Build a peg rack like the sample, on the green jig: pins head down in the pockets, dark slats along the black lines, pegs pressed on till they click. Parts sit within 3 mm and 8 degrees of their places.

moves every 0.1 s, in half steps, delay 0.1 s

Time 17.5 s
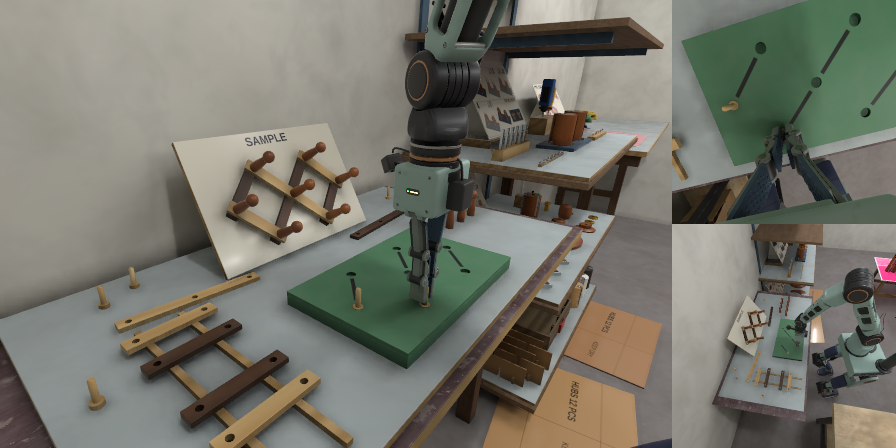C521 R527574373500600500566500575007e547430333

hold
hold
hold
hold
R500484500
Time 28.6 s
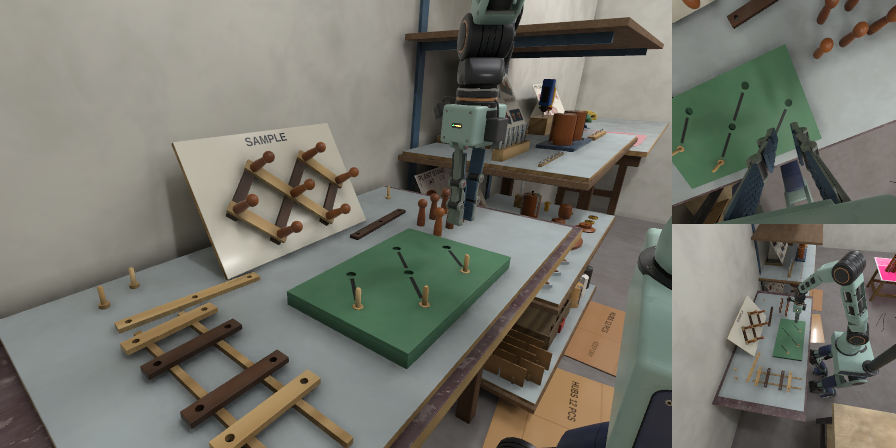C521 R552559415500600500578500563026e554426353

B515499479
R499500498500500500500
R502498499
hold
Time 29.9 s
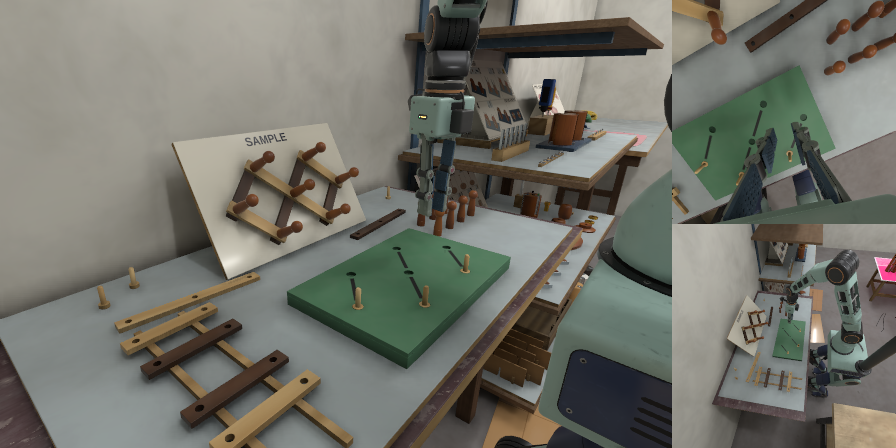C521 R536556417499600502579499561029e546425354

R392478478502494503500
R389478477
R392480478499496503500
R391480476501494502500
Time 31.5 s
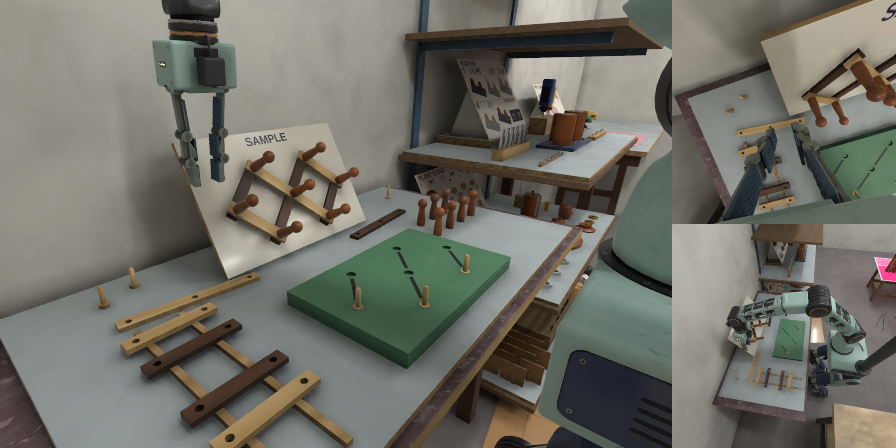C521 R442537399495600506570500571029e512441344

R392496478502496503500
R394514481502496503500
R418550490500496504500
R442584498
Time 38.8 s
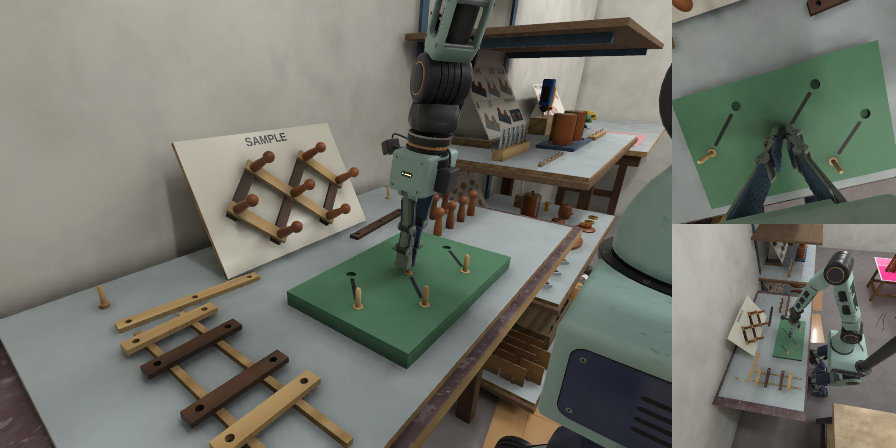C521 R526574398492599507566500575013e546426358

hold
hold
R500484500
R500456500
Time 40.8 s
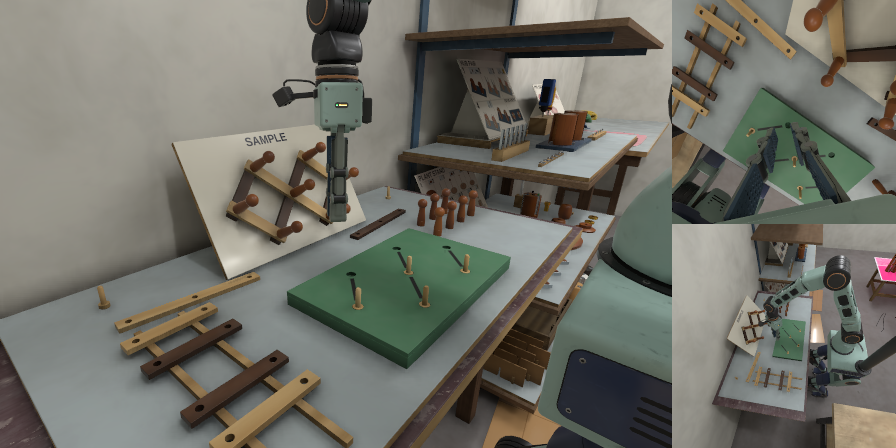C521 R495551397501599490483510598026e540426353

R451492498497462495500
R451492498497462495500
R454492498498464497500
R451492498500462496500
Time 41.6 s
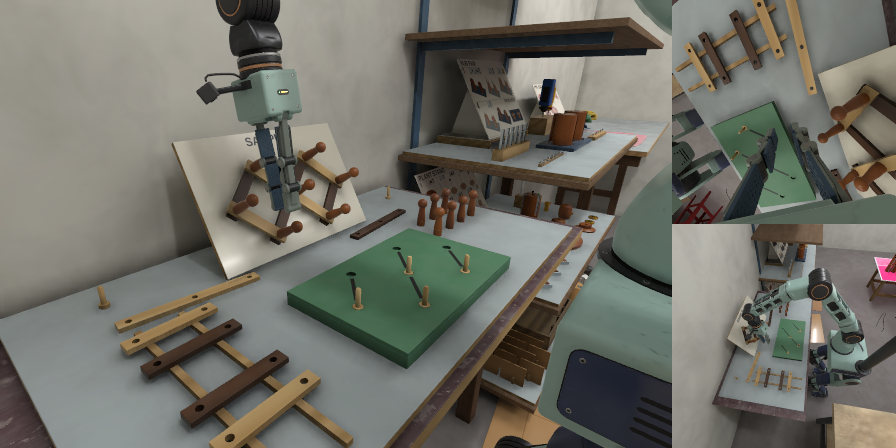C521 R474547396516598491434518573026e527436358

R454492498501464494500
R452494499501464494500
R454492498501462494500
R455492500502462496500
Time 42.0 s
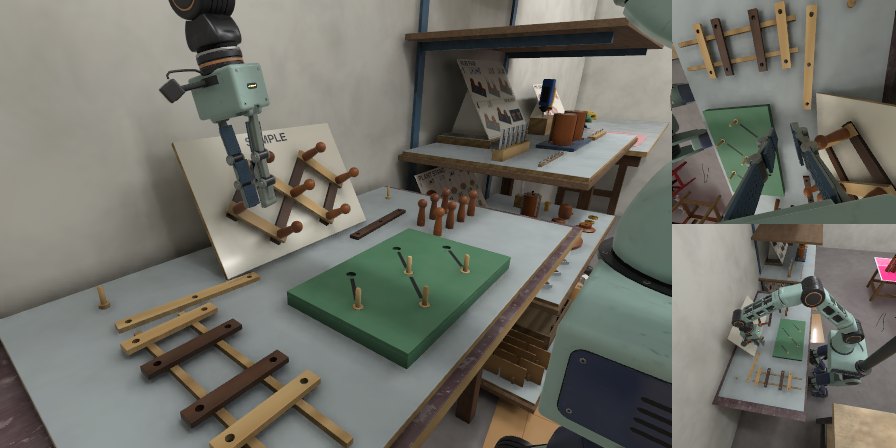C521 R464545396522597496417521552026e519442359

R452492499502462496500
R452492499504462495500
R452492499504462495500
R454490498504462495500
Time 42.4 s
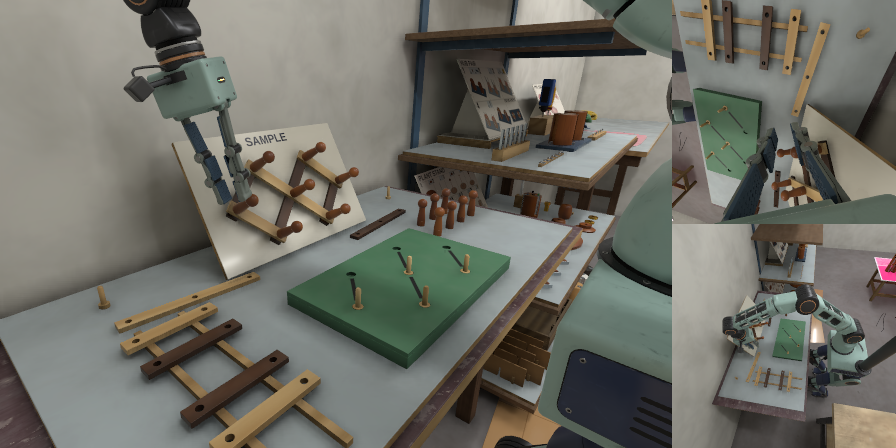C521 R454543396526597505406523526026e512448358

R452492499504462495500
R452492499505462497500
R452492499505462497500
R452490499505462497500
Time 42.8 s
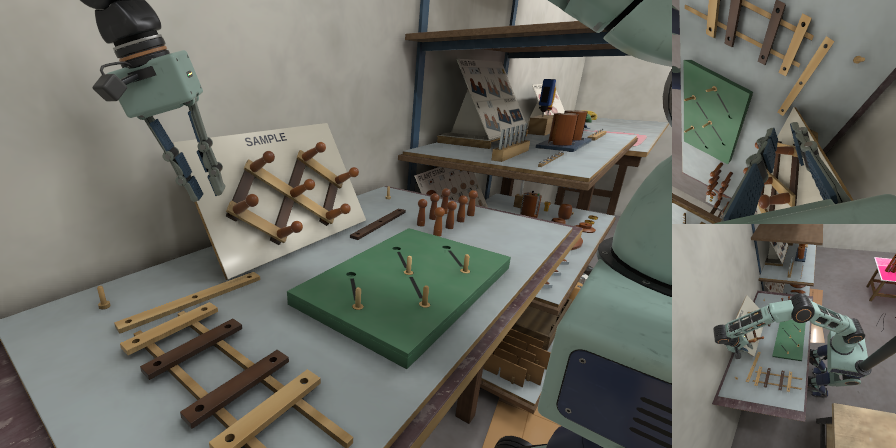C521 R444541396526595515404527500026e506454356

R450494499505462497500
R451494500506462499500
R452496502506462499500
R451500505506462499500
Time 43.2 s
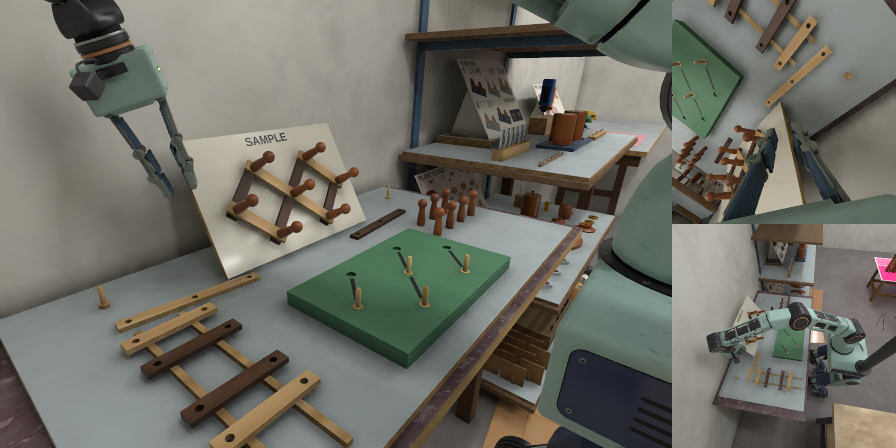C521 R433539396523594526408529474026e500460353

R451506505506462499500
R453512508506462499500
R460520511507464500500
R467532516506470501500
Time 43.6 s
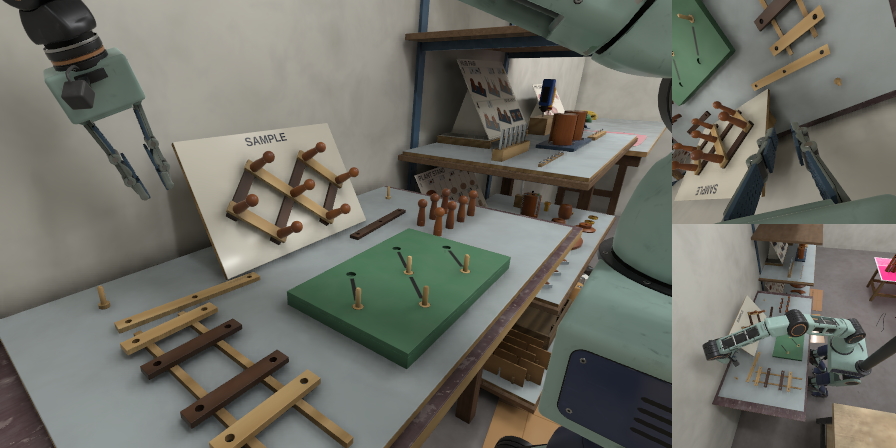C521 R423541397516592535420533450026e496466351

R480530513503478501500
R491516508
R499502503501498502500
hold
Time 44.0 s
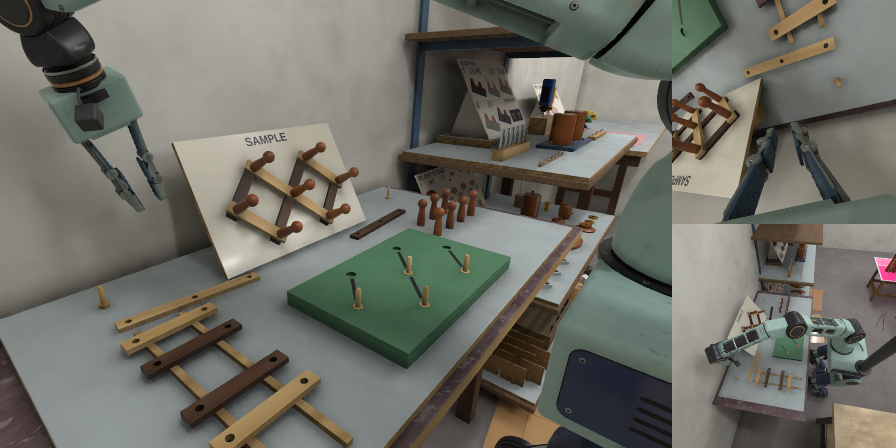C521 R419546400511591539427534441026e495469351

R500500500
R501522509
R506558525
R510588539
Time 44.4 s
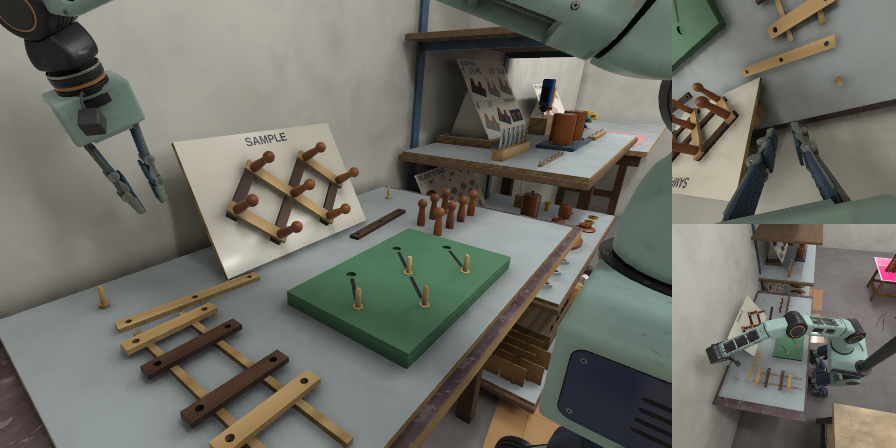C521 R419549401511591539426534441026e495469351

R512598542
R511588536
R509568530
R506546520
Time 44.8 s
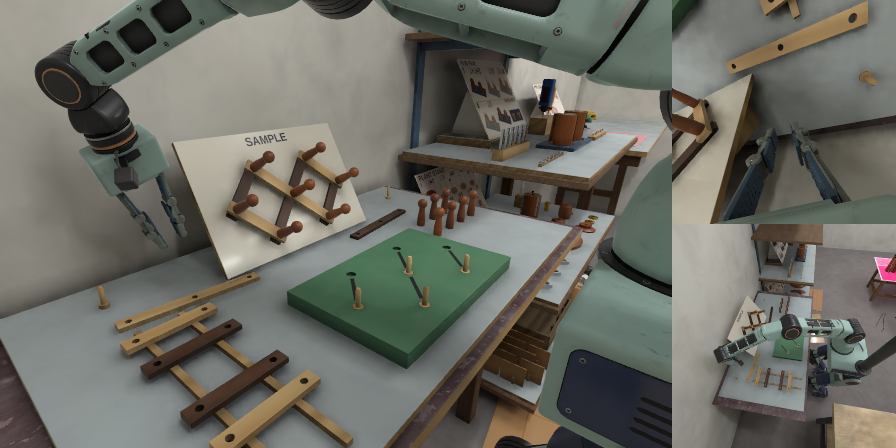C521 R422568409511591539427534441026e493477356

R502524511
R500512504
hold
hold
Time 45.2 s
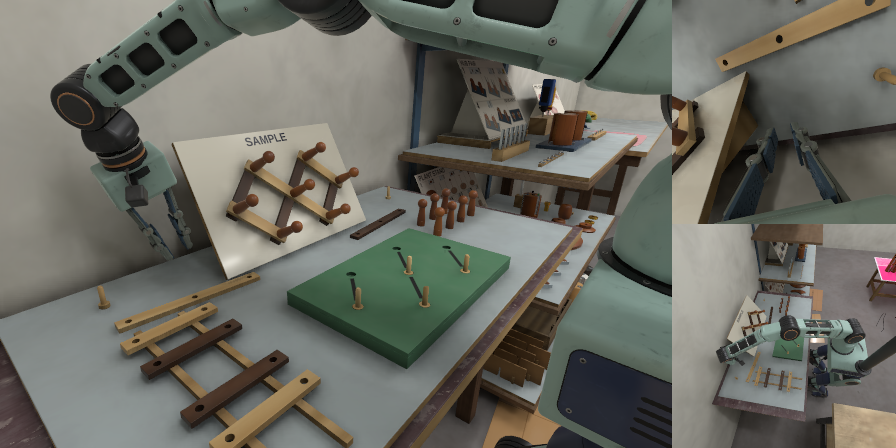C521 R422573411511591539426534441026e493481358

hold
R500500500
hold
R493496485495504503503
R479490459488514507500
R469482435483522511500
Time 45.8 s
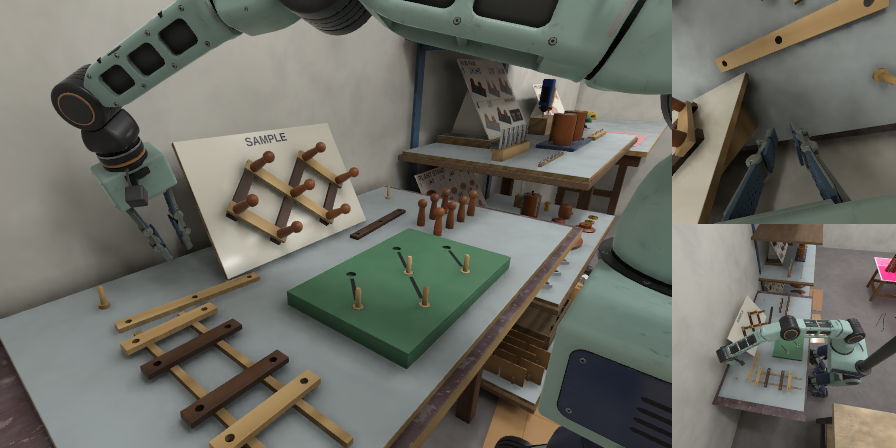C521 R422573410510592538426532442026e493481358

R462480420480526513500
R459478415479526516500
R457480413478528518500
R458486418481528519500
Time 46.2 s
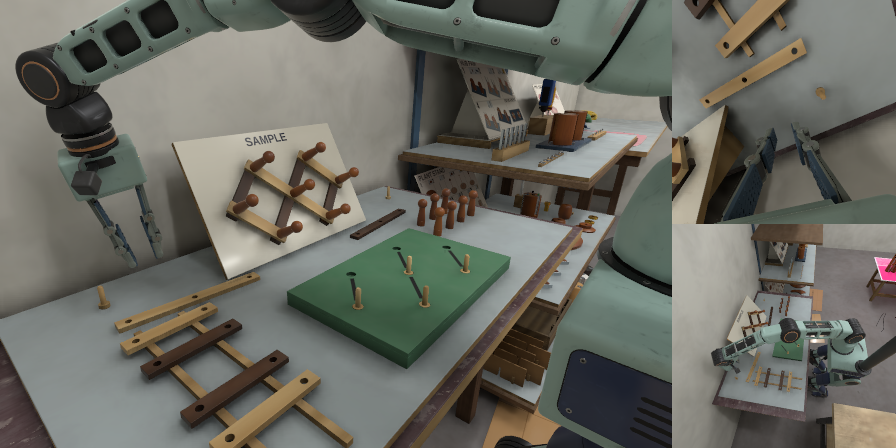C521 R414569394507597523414517453029e491482355

R461498423483524518500
R471512443487516513500
R484522475494508506500
R495522496
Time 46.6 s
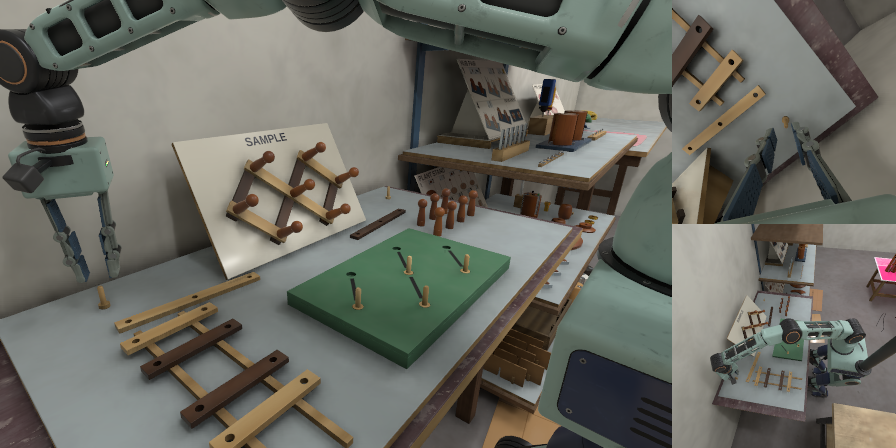C521 R406568379497599511405501467029e491480353

R499512503
hold
R500500500
hold
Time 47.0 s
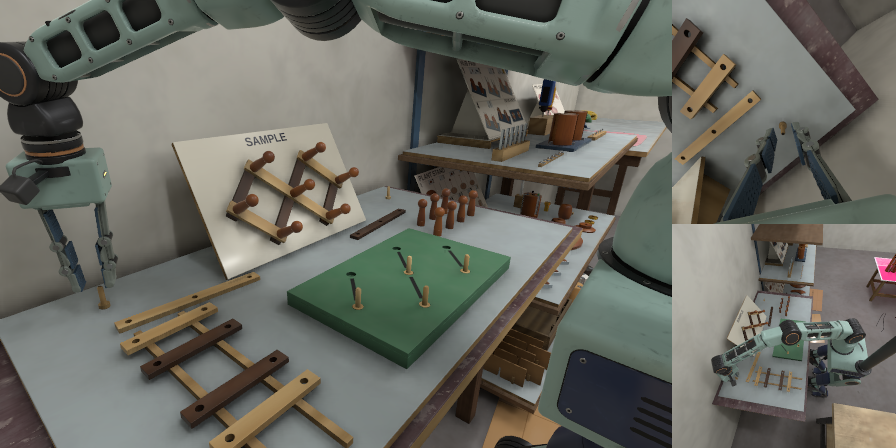C521 R405571378497599510405500469029e490482353

hold
R502520503
R506538506
R505536504
R501520502
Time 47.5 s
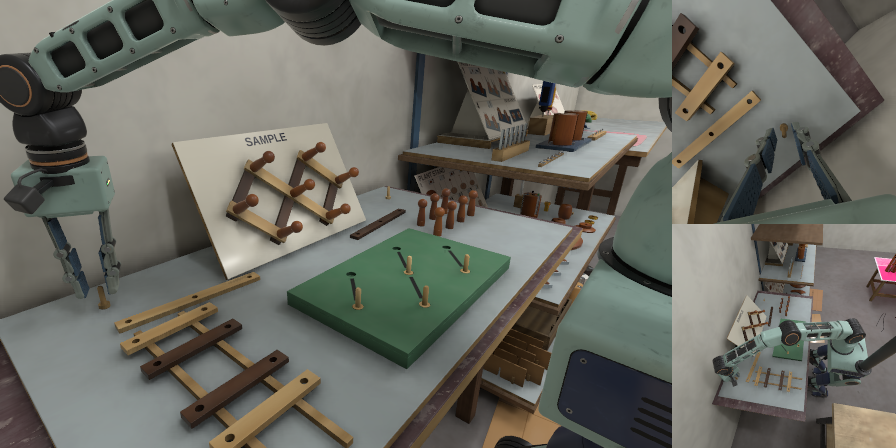C521 R406575379497599510405500468029e490483353

R500510500499500503500
hold
R500498500500500500500
hold
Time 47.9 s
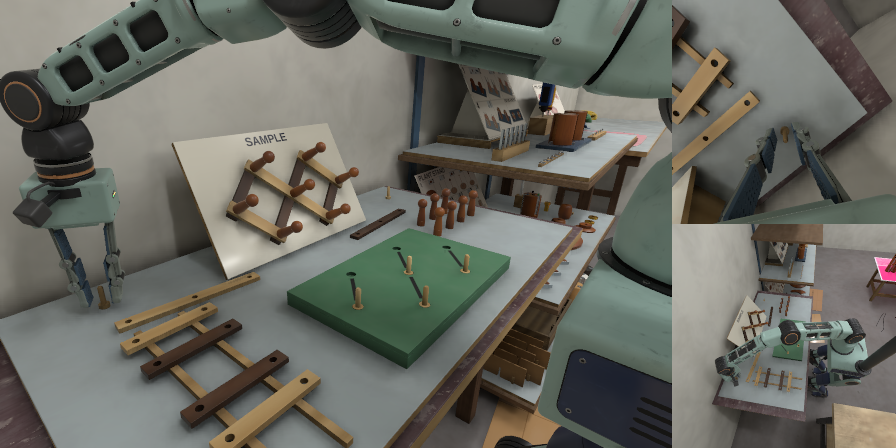C521 R406578379496599510405499469029e491483354

hold
hold
R500500500500500500471
hold
hold
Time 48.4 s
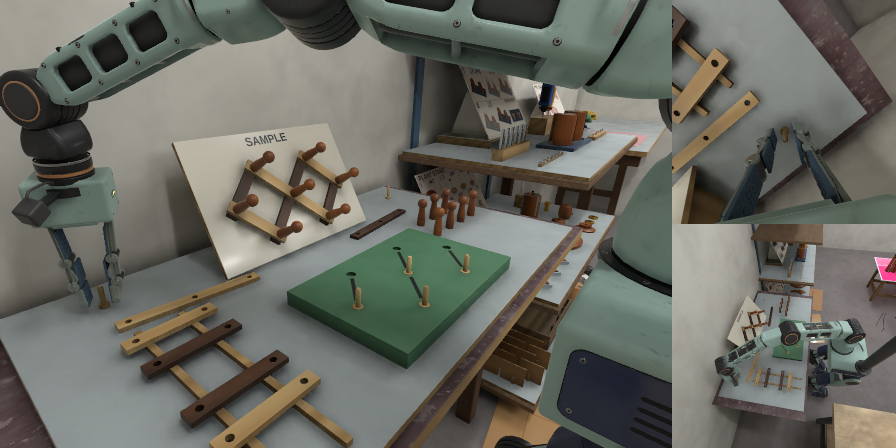C521 R406578379496599510405500468028e490484354

hold
hold
hold
R503496501
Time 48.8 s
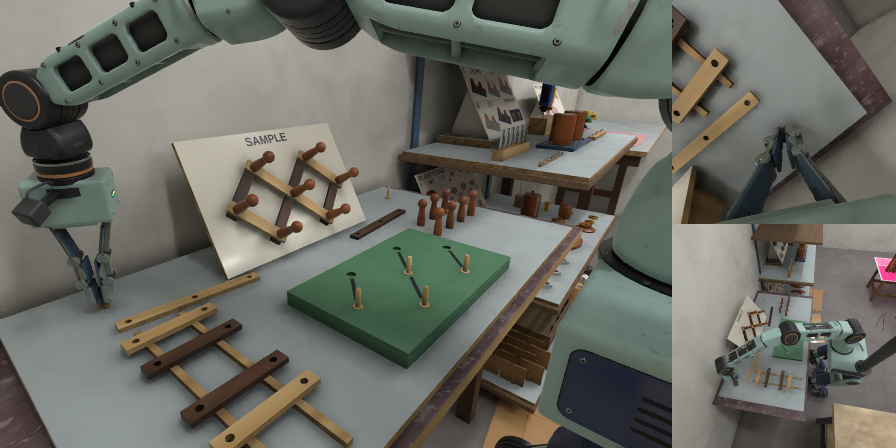C521 R406578379496599510405500468007e490484354

R517478504500502500500
R534460509500506500500
R563460522500508500500
R590472531499512498500
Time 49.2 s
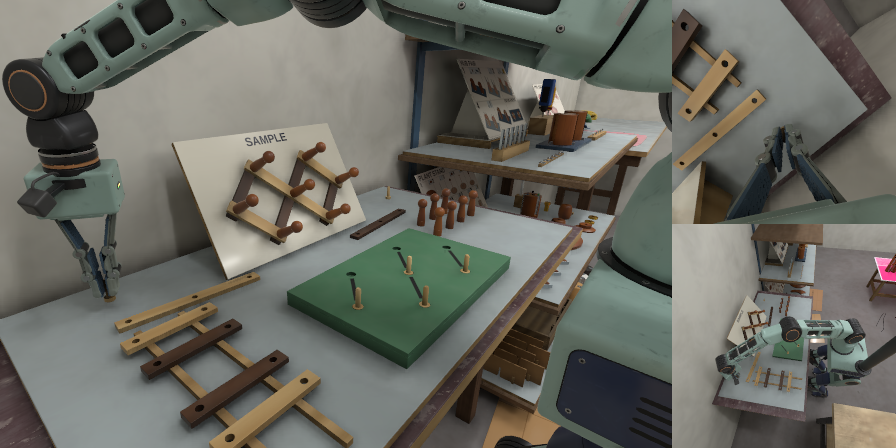C521 R409574380496599511405499470006e493476355

R603482537499514498500
R603488537499514498500
R603494537499512498500e555434513
R602494538499512498500
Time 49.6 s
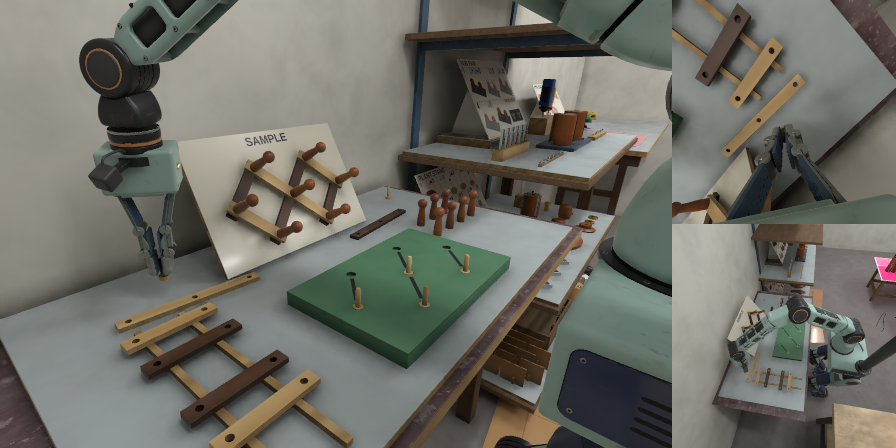C521 R430570387497599511402499479006e506457360

R602494538499514498500
R603494539499514498500
R604494538499514498500
R603494537499514498500
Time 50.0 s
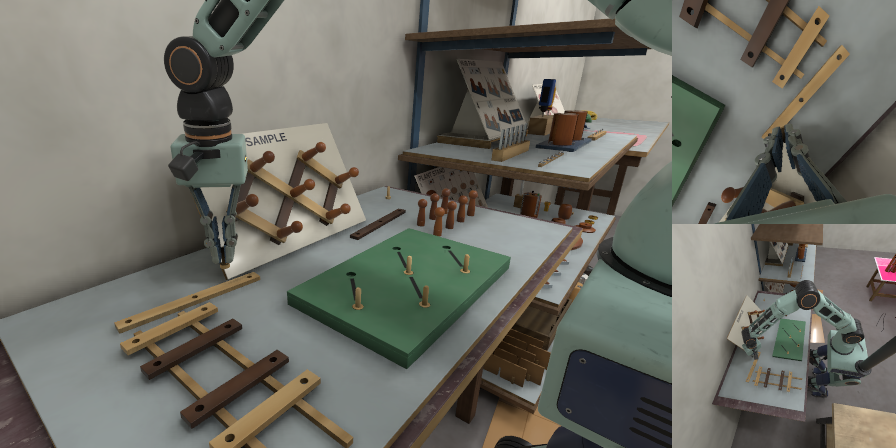C521 R453568395498599511401499489006e518445362

R602494538501512497500
R602494538501512497500
R602494538499514498500
R604494538500514500500
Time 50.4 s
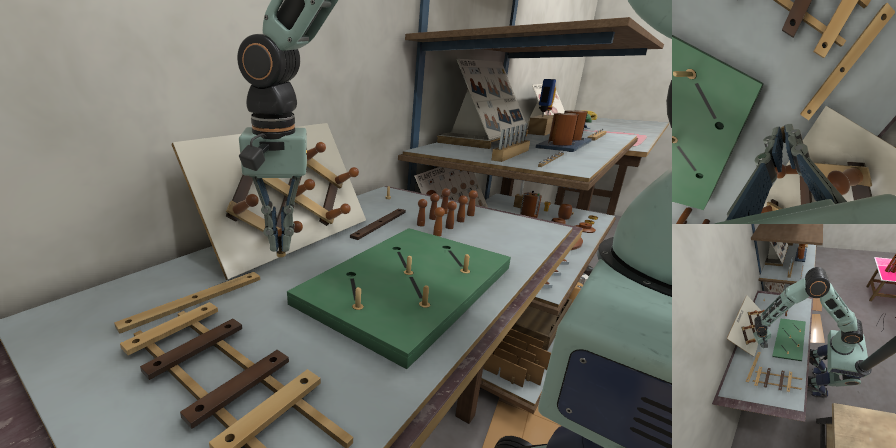C521 R475567403499599511400499498006e530437364

R604494538500512500500
R602494538499512498500
R602494538499514498500
R602496538500514500500
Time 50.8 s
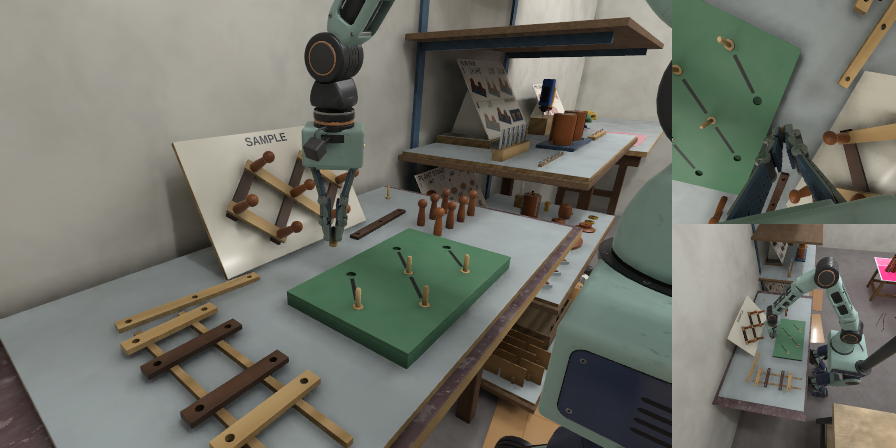C521 R497566411500599511400499508006e542432365

R601500536502512499500
R593504536501512497500e531494504
R568516526499510498500e515502512
R543526516
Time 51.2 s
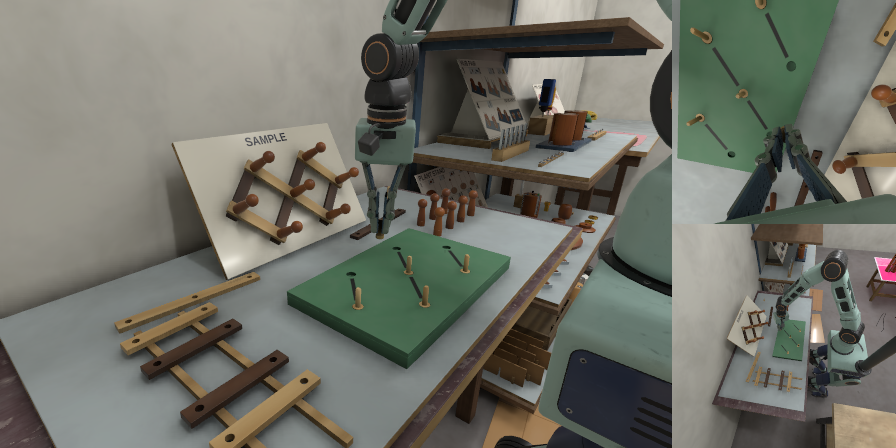C521 R519566418501599511402499518006e551429366

R520524506
R504516502502500499500
hold
R500502500
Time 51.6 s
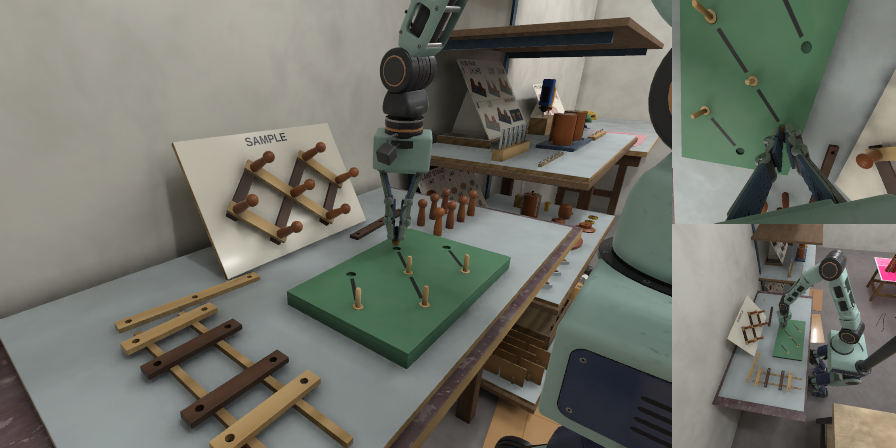C521 R524571420501599511402499520006e552431370

hold
hold
hold
R502506499
R506510499
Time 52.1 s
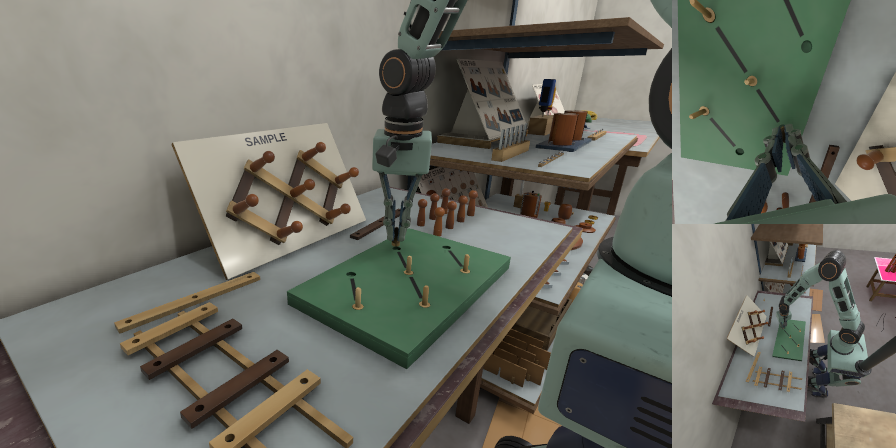C521 R525571420502599511402499520006e551431370

R506510499
R503510501
R500510500
R500510500
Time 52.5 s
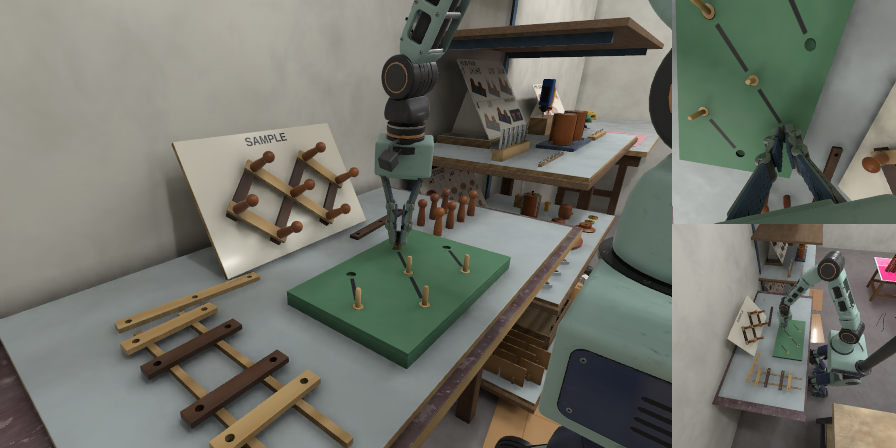C521 R525573420501599511402499520006e551432371

R502508499
hold
hold
R500500500499500498519
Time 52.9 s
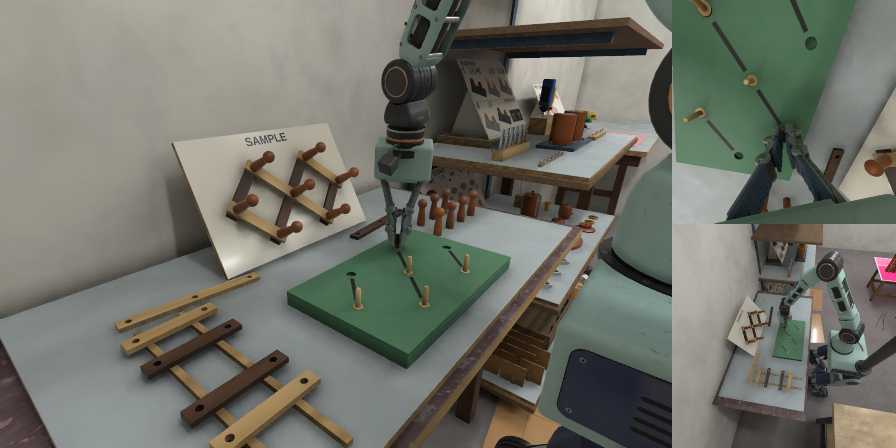C521 R525574420501599511402499520006e551432371

hold
hold
R500500500
hold
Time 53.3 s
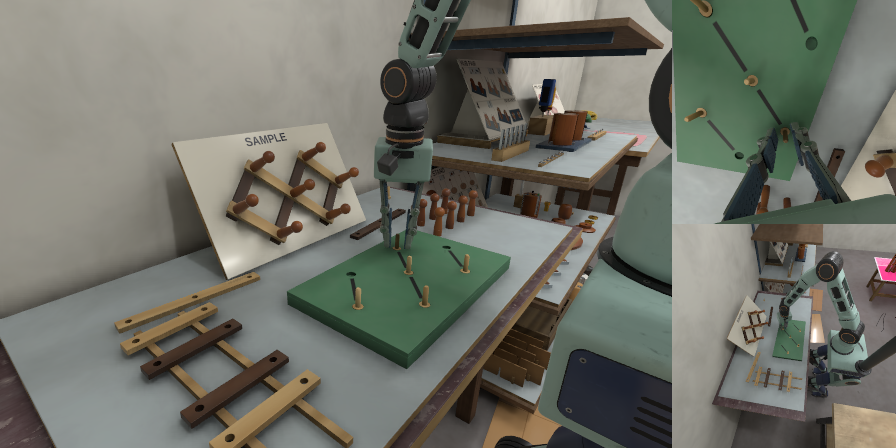C521 R525574420502599511402500520026e550433372

hold
R500482500
R500450500
R500430500
R500432500
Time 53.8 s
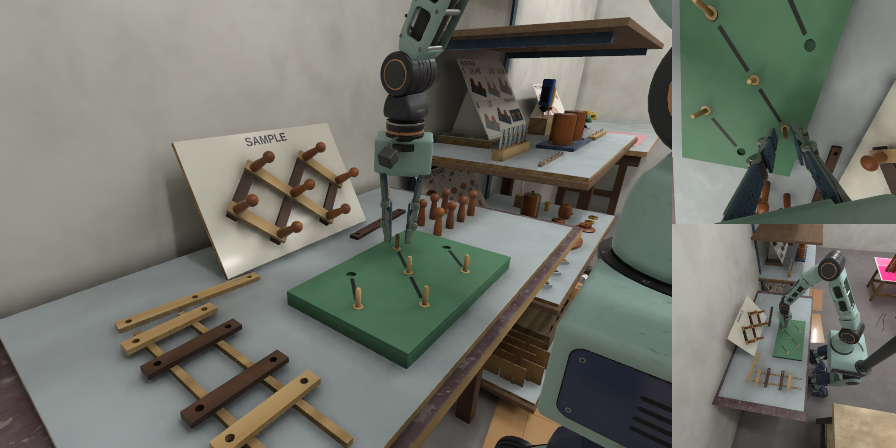C521 R525569420502599511402500520026e552430369

R498454501
R498478501
hold
hold
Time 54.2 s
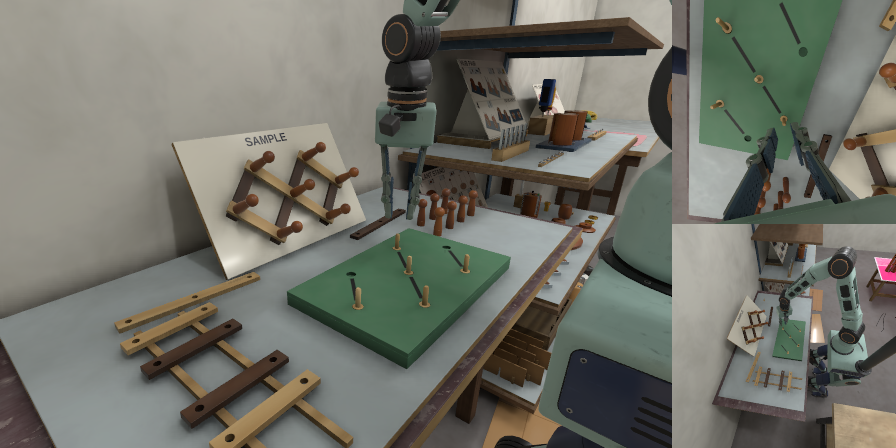C521 R525559420502599511402500520026e556426363

hold
B500499500
B500496500
B501492500
B502487500
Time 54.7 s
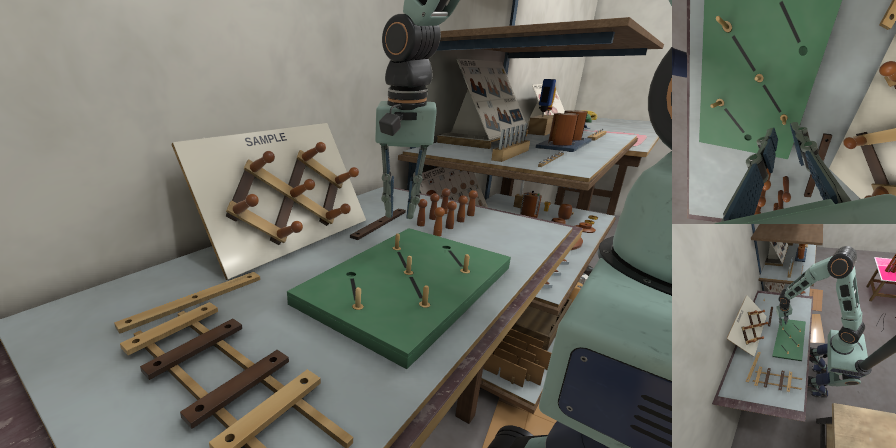C521 R526559421502599511402500520026e556426363

B502483500
B503479500
B503475500
B504472500
